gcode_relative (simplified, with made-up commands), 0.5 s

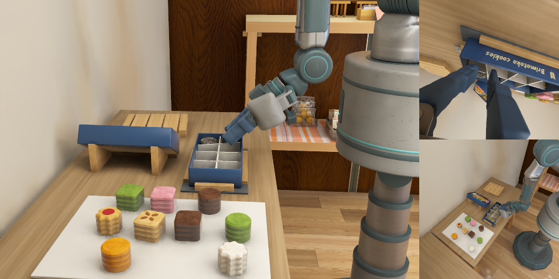R 373 360 61, 67 23 -71, -33 94 0, 23. Base. Camera 39 1263 416, 37 -86 -35, -92 -39 0

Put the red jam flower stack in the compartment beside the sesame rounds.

G91 G1 X0.1 Y-1.4 Z-7.9 A-0.1 B0.1 C0.0 S23.4
